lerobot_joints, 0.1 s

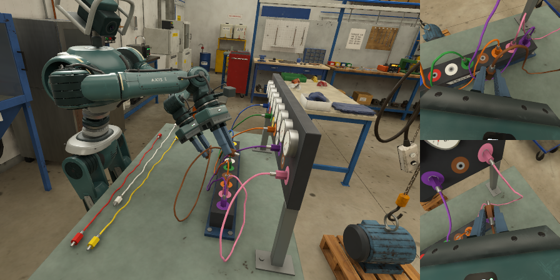R joints 107 53 -101 88 64 -77 56, 615 -374 263, 54 -32 -78, -34 -93 14, 19. L joints 78 -12 -86 72 36 -73 54, 533 -205 154, 66 -25 -71, -50 -85 -17, 19. Torso joints 481. Base. Camera 633 -965 562, -11 90 -42, 99 15 7
{"right_j1.pos": 106.5, "right_j2.pos": 52.5, "right_j3.pos": -101.2, "right_j4.pos": 88.3, "right_j5.pos": 64.1, "right_j6.pos": -76.9, "right_j7.pos": 56.1, "right_grip.pos": 17, "left_j1.pos": 77.8, "left_j2.pos": -12.4, "left_j3.pos": -86.1, "left_j4.pos": 71.7, "left_j5.pos": 35.5, "left_j6.pos": -72.9, "left_j7.pos": 54.5, "left_grip.pos": 17, "t1.pos": 480.6, "forward.pos": 0.0, "left.pos": 0.0, "turn_left.pos": 0.0}

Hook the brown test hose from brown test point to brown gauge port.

{"right_j1.pos": 104.4, "right_j2.pos": 50.3, "right_j3.pos": -99.9, "right_j4.pos": 81.1, "right_j5.pos": 65.0, "right_j6.pos": -68.2, "right_j7.pos": 42.0, "right_grip.pos": 0, "left_j1.pos": 74.4, "left_j2.pos": -13.6, "left_j3.pos": -87.0, "left_j4.pos": 64.9, "left_j5.pos": 23.0, "left_j6.pos": -64.4, "left_j7.pos": 64.9, "left_grip.pos": 0, "t1.pos": 480.5, "forward.pos": 0.1, "left.pos": -0.2, "turn_left.pos": 0.0}
